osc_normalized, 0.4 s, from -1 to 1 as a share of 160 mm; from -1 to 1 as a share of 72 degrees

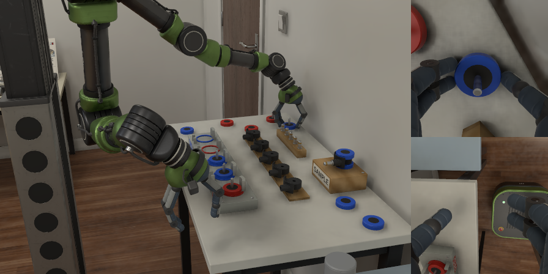R 245 -450 971, 13 1 -99, -99 -8 -13, 62, tips 0 -40 146, 12 39 147, -12 39 147. L 741 285 857, 4 5 -100, 77 -64 -1, 48, tips 0 32 146, 12 -32 147, -12 -34 146. Base. Camera 107 -1292 1510, 18 91 -39, 98 -20 -3

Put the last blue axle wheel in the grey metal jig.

[0.000, 0.000, 0.000, 0.000, 0.000, 0.000, 0.00, 0.000, 0.000, 0.000, 0.000, 0.000, 0.000, 0.000, 0.000, 0.000, -0.005, -0.001, 0.062, 0.000, 0.003, -0.007, 0.52, 0.000, -0.057, -0.010, 0.000, 0.054, -0.009, 0.000, 0.042, -0.001, 0.000, 0.000, 0.000]
